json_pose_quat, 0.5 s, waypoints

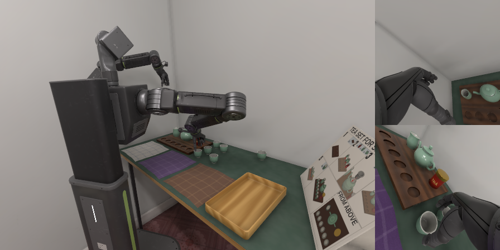R 369 -289 67, 0 0 -100, 99 -10 0, 66, tips 13 0 104, 20 79 105, 5 79 105, -9 34 55, -18 33 50. L 568 -18 440, 0 0 -100, -100 0 0, 81, tips 13 10 103, 18 -89 104, 3 -90 105, -11 -90 102, -24 -88 86. Base. Camera -581 -551 483, 91 31 -27, 30 -95 -6
{"right": {"position": [0.369, -0.289, 0.067], "rotation": [0.000, 0.743, 0.669, -0.003], "gripper": 0.066, "thumb": [0.013, 0.000, 0.104], "index": [0.020, 0.079, 0.105], "middle": [0.005, 0.079, 0.105], "ring": [-0.009, 0.034, 0.055], "little": [-0.018, 0.033, 0.050]}, "left": {"position": [0.568, -0.018, 0.440], "rotation": [0.000, -0.707, 0.707, 0.001], "gripper": 0.081, "thumb": [0.013, 0.010, 0.103], "index": [0.018, -0.089, 0.104], "middle": [0.003, -0.090, 0.105], "ring": [-0.011, -0.090, 0.102], "little": [-0.024, -0.088, 0.086]}, "base": [0.000, 0.000, 0.000]}

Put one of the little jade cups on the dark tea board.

{"right": {"position": [0.369, -0.288, 0.034], "rotation": [0.000, 0.746, 0.666, -0.003]}, "left": {"position": [0.568, -0.017, 0.439], "rotation": [0.001, -0.707, 0.707, 0.001]}}
